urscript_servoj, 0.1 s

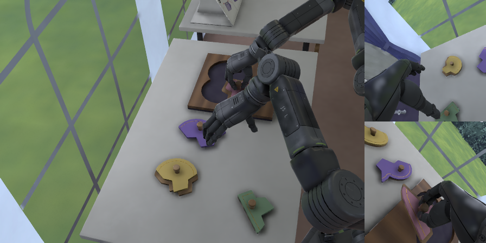R joints 35 111 -26 126 77 -50 45, 421 -429 905, 3 -4 -100, 99 -12 3, 9, tips 16 31 124, 24 56 126, 7 54 125, -10 42 58, -22 41 53. L joints 128 5 -81 85 80 -97 78, 498 -76 1078, 0 0 -100, -100 0 0, 96, tips 15 12 123, 21 -106 124, 4 -106 125, -13 -107 122, -28 -104 102. Torso joints 173. Base. Camera 602 637 1905, 1 -68 -73, -99 8 -9
servoj([0.6159, 1.9309, -0.4514, 2.2005, 1.3448, -0.8731, 0.7844]) # right
rq_move(230) # right
set_thumb([0.016, 0.031, 0.124]) # right
set_index([0.024, 0.056, 0.126]) # right
set_middle([0.007, 0.054, 0.125]) # right
set_ring([-0.010, 0.042, 0.058]) # right
set_little([-0.022, 0.041, 0.053]) # right
servoj([2.2357, 0.0857, -1.4161, 1.4768, 1.3994, -1.6946, 1.3689]) # left
rq_move(0) # left
set_thumb([0.015, 0.012, 0.123]) # left
set_index([0.021, -0.106, 0.124]) # left
set_middle([0.004, -0.106, 0.125]) # left
set_ring([-0.013, -0.107, 0.122]) # left
set_little([-0.028, -0.104, 0.102]) # left
set_torso([0.173])
set_base([0.000, 0.000, 0.0000])

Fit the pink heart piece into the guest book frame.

servoj([0.5705, 1.9110, -0.4270, 2.1830, 1.2068, -0.9855, 1.0436]) # right
rq_move(255) # right
set_thumb([0.017, 0.038, 0.122]) # right
set_index([0.023, 0.052, 0.124]) # right
set_middle([0.006, 0.051, 0.124]) # right
set_ring([-0.011, 0.042, 0.058]) # right
set_little([-0.021, 0.041, 0.053]) # right
set_base([0.000, 0.000, -0.0001])
